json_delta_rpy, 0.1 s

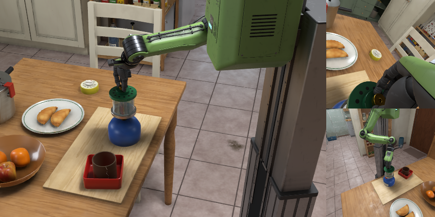R 327 -427 245, 0 0 -100, 25 -97 0, 17, tips 14 30 124, 23 62 125, 5 62 125, -10 41 64. Base. Camera 395 953 1086, -13 -82 -56, -99 15 1

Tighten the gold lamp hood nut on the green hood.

{"arm": {"position": {"x": 0.2, "y": -0.5, "z": -1.6}, "rotation": {"roll": 0.0, "pitch": 0.0, "yaw": -0.9}, "grip": 0.02, "thumb": {"thumb_x": 0.3, "thumb_y": 3.8, "thumb_z": -3.1}, "index": {"index_x": -1.2, "index_y": -3.1, "index_z": -2.0}, "middle": {"middle_x": 0.0, "middle_y": -2.2, "middle_z": -1.1}, "ring": {"ring_x": 0.0, "ring_y": 0.0, "ring_z": -0.9}}}
